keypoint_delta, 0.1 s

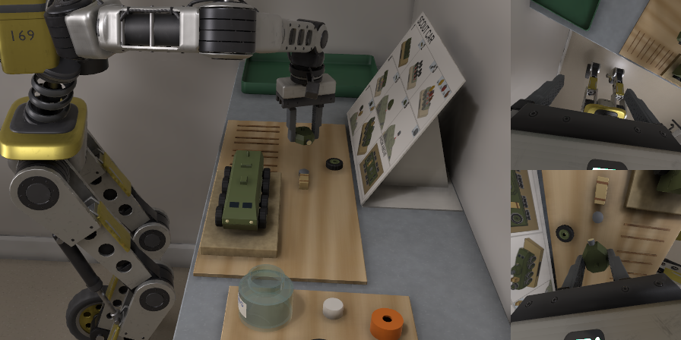R 108 590 1187, 0 100 0, -96 0 -28, 41. L -112 321 1489, 0 100 0, 16 0 -99, 110. Base. Camera 662, 1 50 87, 100 -1 0

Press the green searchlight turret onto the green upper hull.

R484462473491500495510500504 L500500500 B500500500
